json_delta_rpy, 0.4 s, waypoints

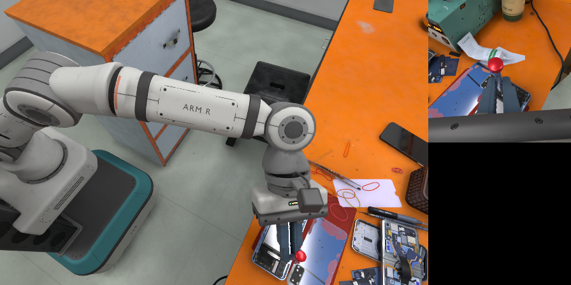R 151 -758 87, -61 -45 -65, -59 80 0, 8. Camera 78 -651 516, 41 23 -88, 48 -88 -1

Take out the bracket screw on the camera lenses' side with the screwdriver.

{"arm": {"position": {"x": 0.7, "y": -0.6, "z": -3.0}, "rotation": {"roll": 0.0, "pitch": 0.0, "yaw": -9.7}, "grip": 0.00}}
